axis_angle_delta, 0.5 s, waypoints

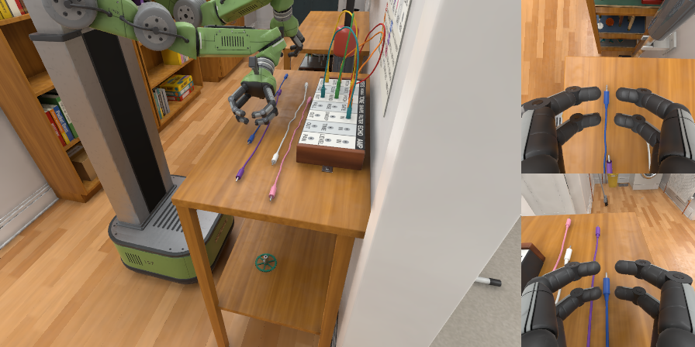R 451 -151 815, -1 -85 -53, -100 1 0, 16, tips 18 -16 130, 18 16 131, -18 16 130, -18 -16 130. L 450 305 852, 0 42 -91, 100 0 0, 16, tips 18 16 131, 18 -16 131, -18 -16 130, -18 16 130. Base. Camera 687 -801 1183, -25 75 -61, 96 28 -4

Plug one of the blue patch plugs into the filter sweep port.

right position: -0.2 0.1 -3.2; rotation: 0.75 -0.42 0.51 0.4; thumb: 0.0 0.0 0.1; index: 0.0 0.0 0.0; middle: 0.0 0.0 0.0; ring: 0.0 0.0 0.0
left position: 0.0 0.0 0.0; gripper: 1.6; thumb: 0.0 0.0 0.0; index: 0.0 0.0 0.0; middle: 0.0 0.0 0.0; ring: 0.0 0.0 0.0
base: 0.0 0.0 0.0
